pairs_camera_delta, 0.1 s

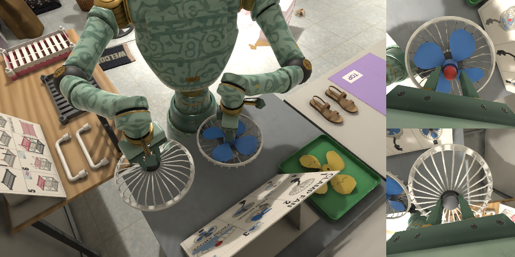R -120 93 730, 7 61 79, -79 51 -33, 36. L 126 12 878, 8 60 80, -18 79 -58, 45. Base. Camera 875, -7 -60 -79

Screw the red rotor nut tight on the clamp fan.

R: position x=+0 y=+0 z=+0 grip=-10 | L: position x=+0 y=+0 z=-1 rotation rx=-1.6 ry=-14.5 rz=-19.1 | base forward=+0 left=+0 turn_left=+0.0
